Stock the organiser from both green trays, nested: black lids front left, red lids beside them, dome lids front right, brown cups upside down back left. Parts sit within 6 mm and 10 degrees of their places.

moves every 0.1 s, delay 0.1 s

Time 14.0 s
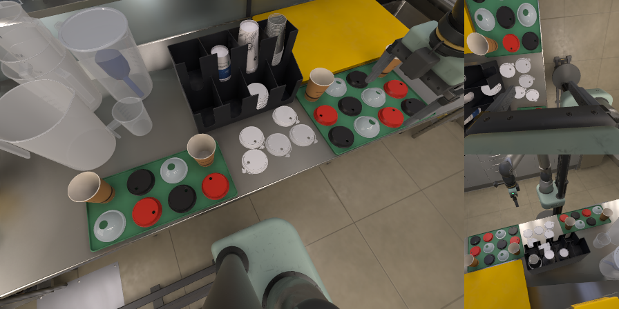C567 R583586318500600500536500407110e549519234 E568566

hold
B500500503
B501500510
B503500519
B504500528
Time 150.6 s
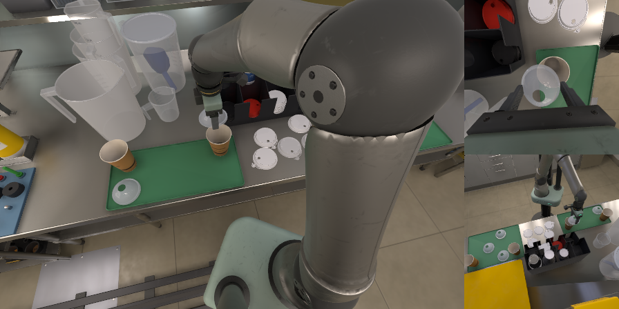C561 R489627359498600509519509402076e526526282 E520560

R548499524501500500500
R549499524
R549499524
R548499525
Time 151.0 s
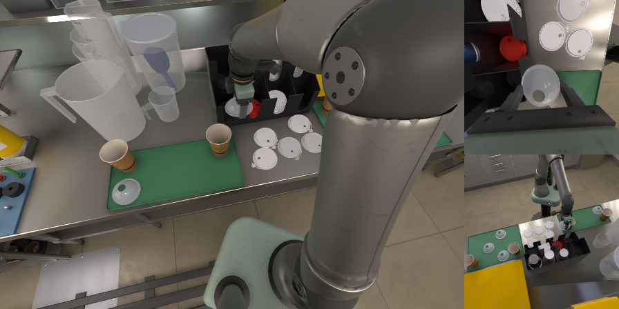C561 R510626370498599510519510402076e533527286 E520560

R549499525
R549499524501500500500
R548499524
R548499524
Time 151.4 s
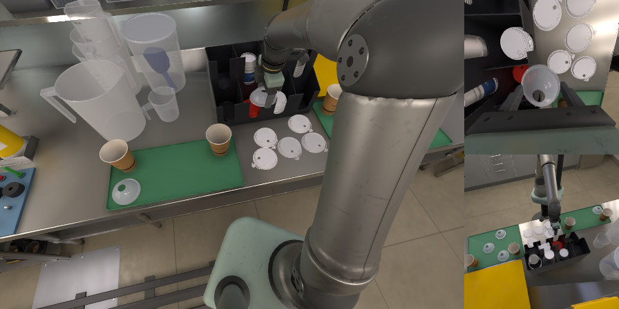C561 R532626380498599510519510402076e539530292 E520560

R549500525
R549499524501501500500
R549499524
R548499524
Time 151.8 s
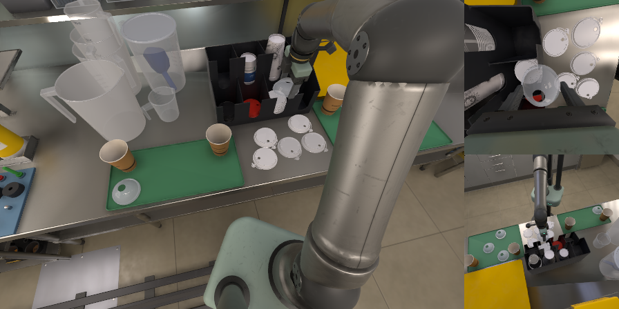C561 R554625391497599511519511402076e546534300 E520560

R543500524501500500500
R534501524
R520503524
R507504523
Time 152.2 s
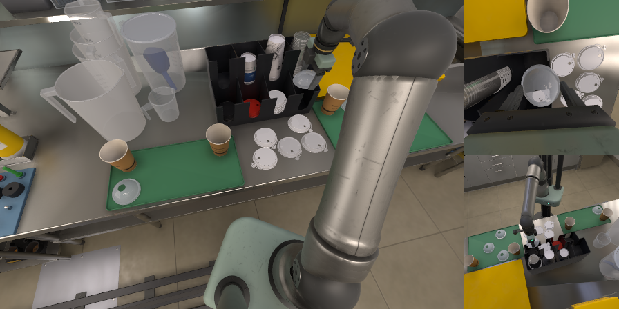C561 R573625401497599512518512402076e554542310 E520560

R500503515
hold
hold
hold
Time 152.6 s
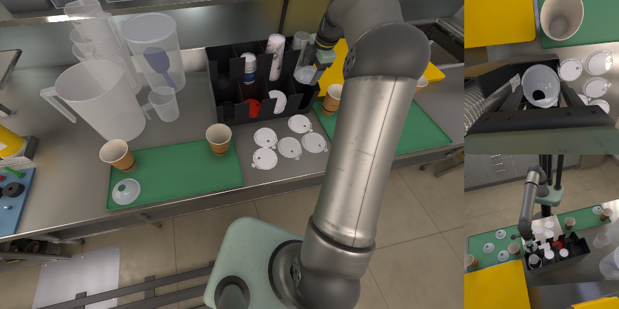C561 R575626408498599512518512402076e556548315 E520560

hold
R499508503
R499517506
R499527505
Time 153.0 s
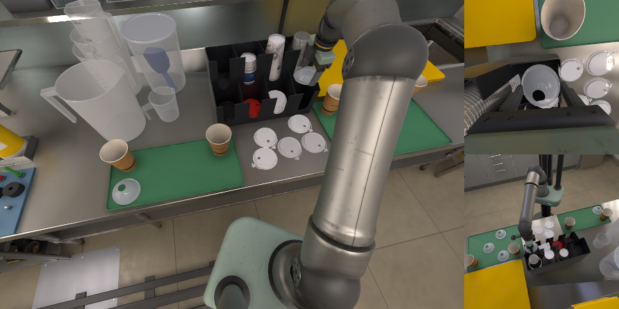C561 R574629409498599512518512402076e556548315 E520560

R499533501
R500537500
R500538500
R500534500
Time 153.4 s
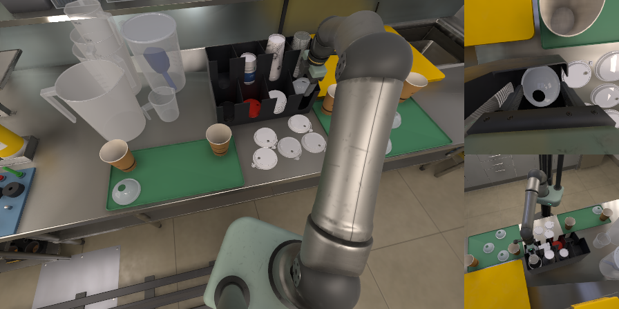C561 R574644409498599512518512402076e556553319 E520560

R500529499
R500523500
R500519499
R500510500
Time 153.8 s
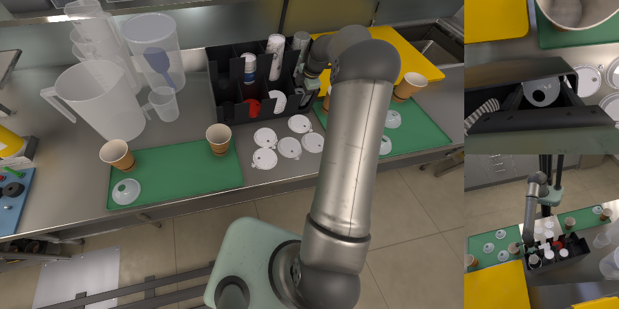C561 R574656409498599512518512402076e557557323 E520560

hold
hold
hold
R500500500500500500516
hold
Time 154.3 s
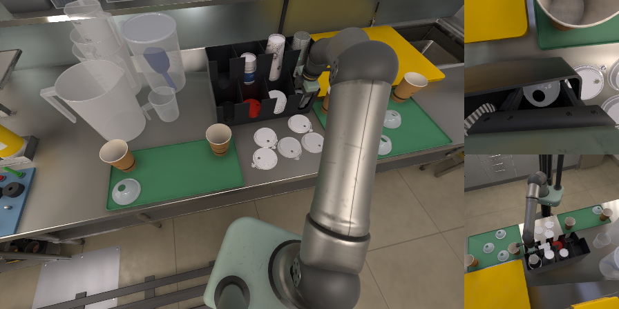C561 R574657409498599512518512402076e557558323 E520560

hold
hold
R501492498
R501478495
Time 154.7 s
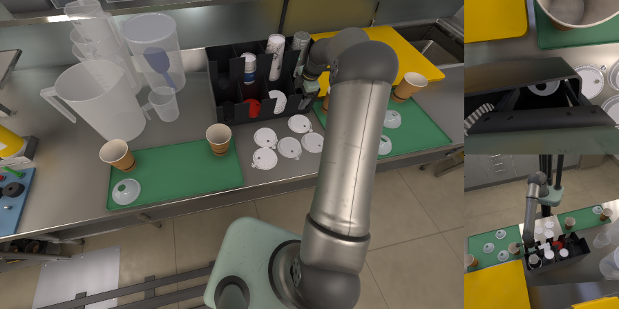C561 R574657409498599512518512402092e557558323 E520560

R502463492
R502454490
R503451486500499500500
R504453481
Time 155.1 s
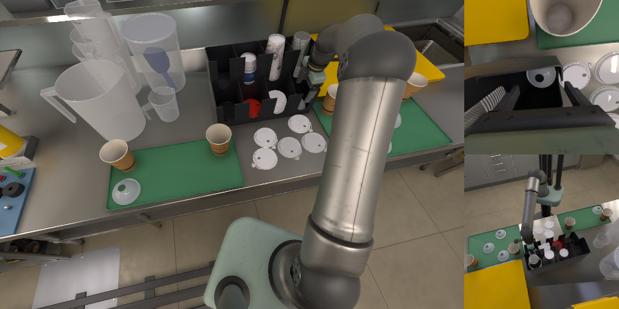C561 R575643406498599512518512402092e556551317 E520560

R503460472499497500500
R500470461499495500500
R490479457499493500500
R476486459499492500500
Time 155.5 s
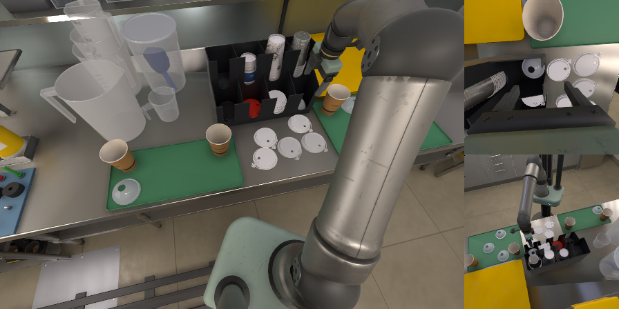C561 R576625394497599512523512403092e555538304 E520560

R464493466499492500500
R457498471500493500500
R453502476500493500500
R451503477499493500500
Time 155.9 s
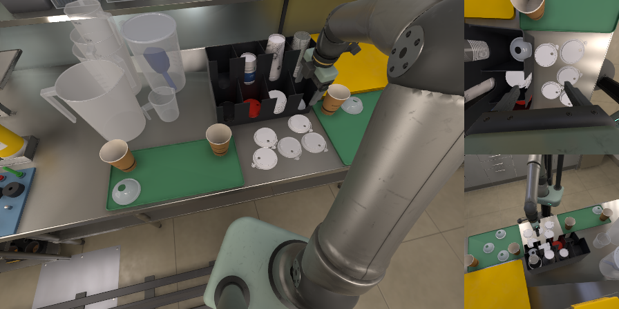C561 R561621378496599512534512407092e550528289 E520560

R452502478499493500500
R452502478499493500500
R452502478499493500500
R451503478499493500500
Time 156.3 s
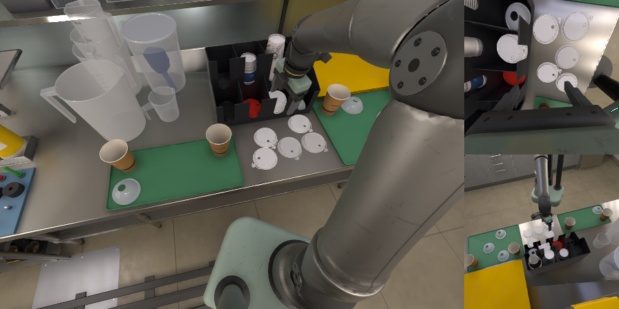C561 R540622369495599510544511411092e544524281 E520560

R452503478500494500500
R452502478500494500500
R452502477499493500500
R452502478499493500500
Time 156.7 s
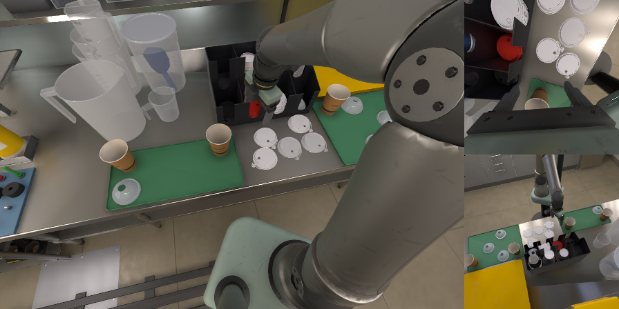C561 R518624359495599510552511416092e539522276 E520560

R452502478500493500500
R452502478500493500500
R452503478500493500500
R452503478500493500500
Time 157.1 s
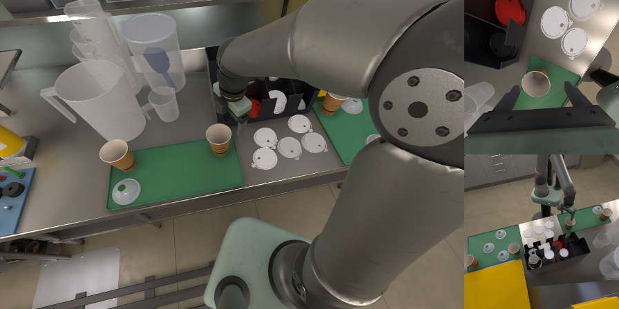C561 R497624350494599508562510422092e535522273 E520560

R452502477499493500500
R452502478499494500500
R452503478500494500500
R452503477500493501500
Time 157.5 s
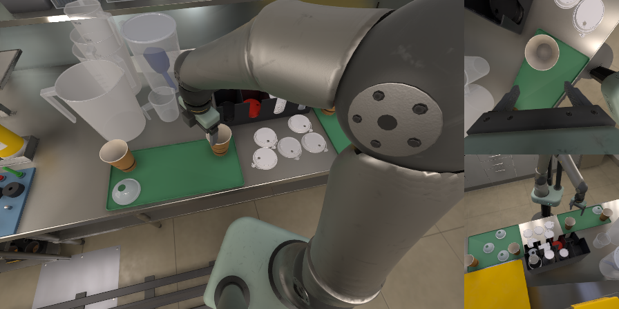C561 R475626340494600507569509428092e529523274 E520560

R452502478500493501500
R452502478499493500500
R452502478499493500500
R452502478500493500500
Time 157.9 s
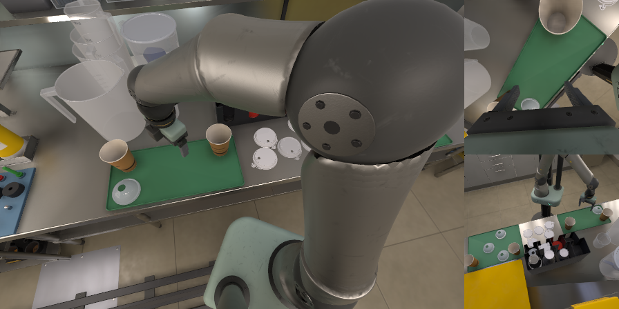C561 R454627330493600506576509436092e521526277 E520560

R452503477500493500500
R452503477500493500500e476513509
R452503478500493500500
R453503479500494500500
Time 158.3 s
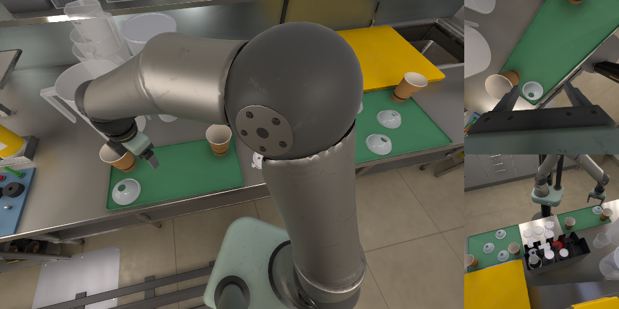C561 R433628321493600505583509445092e510531281 E520560

R455510479500494501500
R459522481500494501500
R470534486500496500500
R483545492500498500500
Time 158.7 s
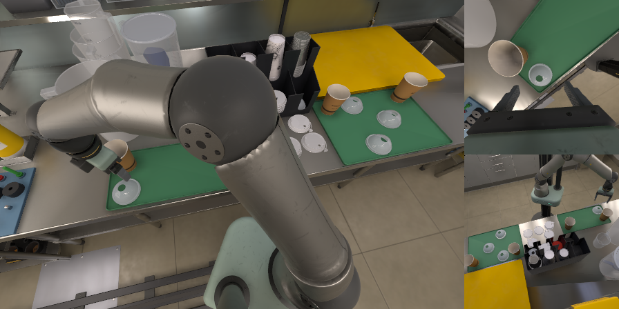C561 R413633312493600504588508453092e496539284 E520560

R493545497500499501500
R498538499
R500524500
R501510501
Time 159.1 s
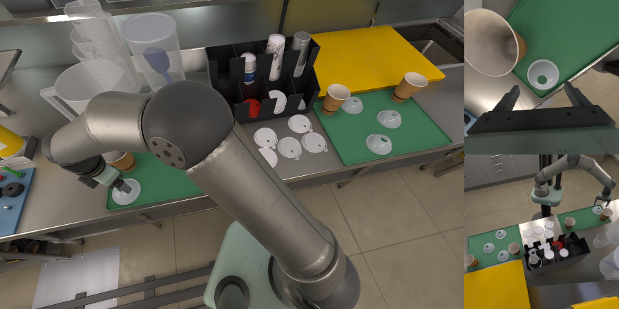C561 R408651310492600504589508454092e488547286 E520560

hold
hold
R500500500
R500506500500500500508
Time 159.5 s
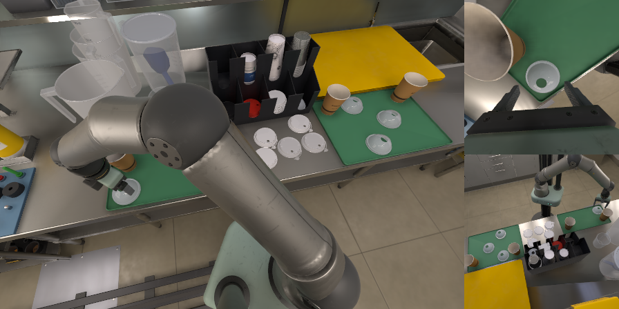C561 R408654310492600504589509454092e487548287 E520560

R500515499
R501521499
R501522499
R500520500
